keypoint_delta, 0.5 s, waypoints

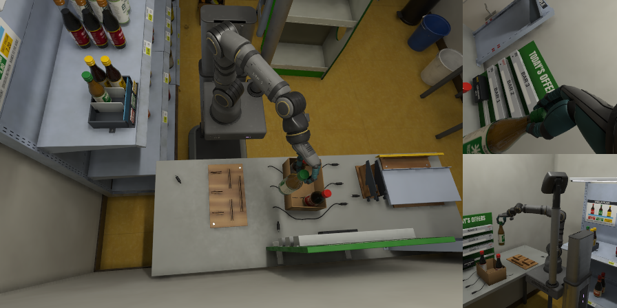R 284 695 204, 2 91 -41, 55 -35 -75, 23, tips 12 21 105, 18 56 106, 3 58 107. Base. Camera 1098, 9 93 35, 100 -9 0

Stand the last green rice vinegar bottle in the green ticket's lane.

R312498492467494508424505520t500521494i500494499m501490497 B500500500
